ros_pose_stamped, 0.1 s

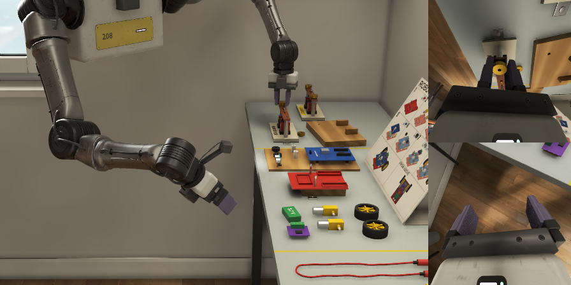R 596 -152 905, 6 66 -74, 99 -15 -5, 94. L 239 556 918, 0 0 -100, 88 48 0, 25. Base. Camera 1554 -1152 1557, -65 68 -35, 72 69 0
right_pose: {position: {x: 0.5965, y: -0.1524, z: 0.9050}, orientation: {x: -0.714, y: -0.602, z: -0.255, w: 0.251}}
right_gripper: {position: 0.0940}
left_pose: {position: {x: 0.2393, y: 0.5555, z: 0.9183}, orientation: {x: 0.509, y: 0.861, z: 0.000, w: 0.000}}
left_gripper: {position: 0.0247}
base: {forward: 0.0000, left: 0.0000, turn_left: 0.000}

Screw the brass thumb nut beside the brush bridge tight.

right_pose: {position: {x: 0.5961, y: -0.1527, z: 0.9051}, orientation: {x: -0.714, y: -0.602, z: -0.254, w: 0.251}}
left_pose: {position: {x: 0.2392, y: 0.5553, z: 0.9183}, orientation: {x: 0.693, y: 0.721, z: -0.004, w: -0.002}}
left_gripper: {position: 0.0000}
